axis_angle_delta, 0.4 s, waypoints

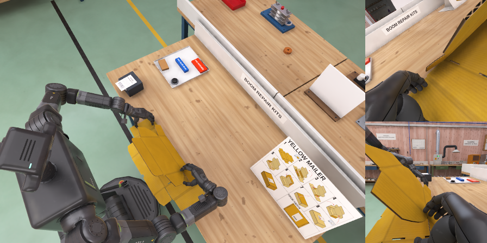R 423 -144 870, -53 49 -69, 34 87 36, 52, tips 15 14 124, 21 80 125, 4 80 125, -13 80 122, -28 83 109. L 395 256 818, -3 -20 -98, -95 30 -3, 78, tips 15 0 125, 21 -94 126, 4 -92 125, -12 -94 122, -28 -95 107. Base. Camera 243 -389 2060, 26 39 -89, 85 -53 1

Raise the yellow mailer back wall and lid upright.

right position: -0.2 0.4 -1.8; rotation: -0.96 -0.22 0.16 16.2; gripper: 5.1; thumb: 0.0 0.0 0.0; index: -0.1 -0.1 0.0; middle: 0.0 0.0 0.0; ring: 0.0 0.0 0.0; little: 0.0 0.0 0.0
left position: -0.6 0.0 -1.6; rotation: 0.04 0.97 -0.23 1.7; gripper: 8.1; thumb: -0.2 -0.2 0.0; index: 0.1 0.0 0.0; middle: 0.0 -1.0 0.1; ring: 0.0 -0.1 0.0; little: 0.0 0.0 0.0
base: 0.0 0.0 0.0
